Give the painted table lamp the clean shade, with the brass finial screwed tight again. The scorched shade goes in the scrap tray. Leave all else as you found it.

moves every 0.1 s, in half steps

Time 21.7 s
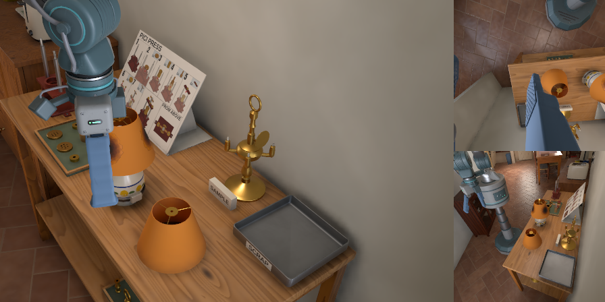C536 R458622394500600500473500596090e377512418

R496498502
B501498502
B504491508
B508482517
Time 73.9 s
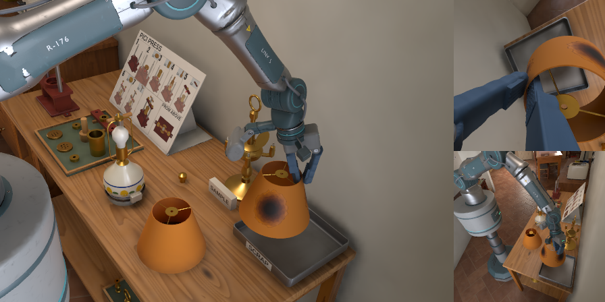C536 R561685465530595498405530505004e482556432

R572568506
R551554510
R531536509
R511516509
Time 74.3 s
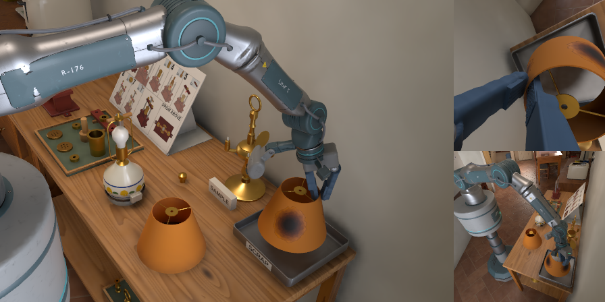C536 R573697466531595498405531505004e488574432

hold
hold
hold
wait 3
R494496501
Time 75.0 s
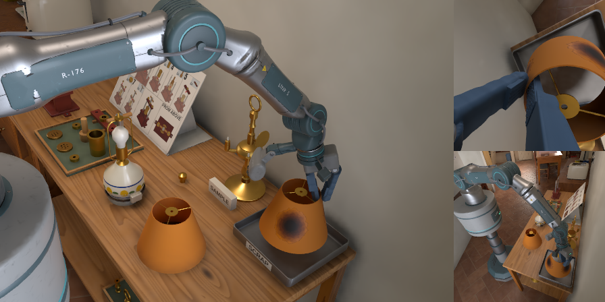C536 R574698467531595498405532505004e488576432

hold
R496494502
hold
hold
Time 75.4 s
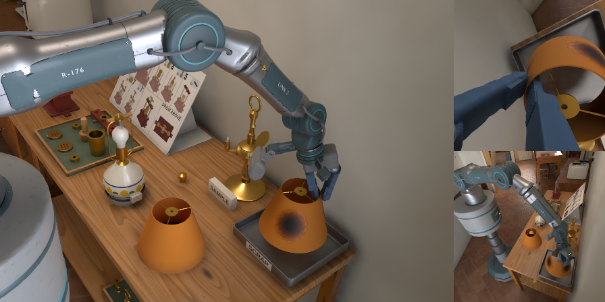C536 R574698467532595498405532505004e488575433

R497504500
R496512502
R496526505
R498534506
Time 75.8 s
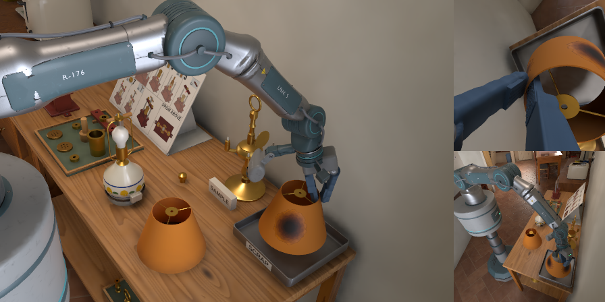C536 R574700468531595498405532505004e488578433

R496542502
R497540500
R496532499
R496524499
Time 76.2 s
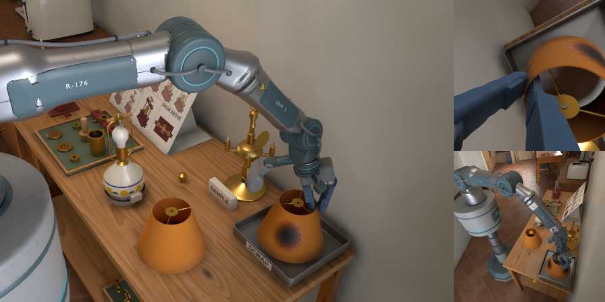C536 R574709468531595498405531505004e488586434

R497512500
R496506499
R496500499
hold
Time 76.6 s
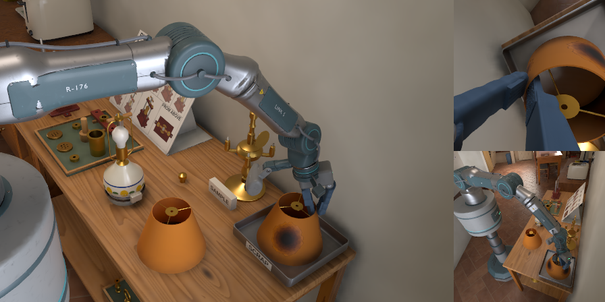C536 R574711468532595498405532505004e489588434

hold
R496500499500500500524
hold
hold
hold
